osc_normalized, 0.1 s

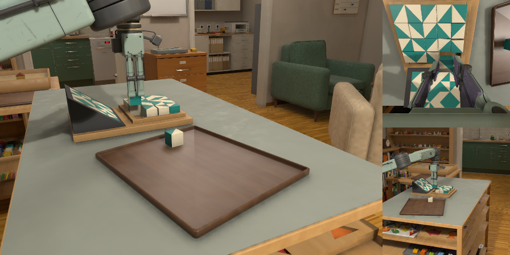R 664 277 105, 0 0 -100, -1 -100 0, 31. Base. Camera 472 -538 272, 38 86 -33, 91 -41 -2

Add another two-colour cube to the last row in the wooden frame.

[0.003, 0.002, -0.008, 0.000, 0.000, 0.000, 0.54, 0.000, 0.000, 0.000]
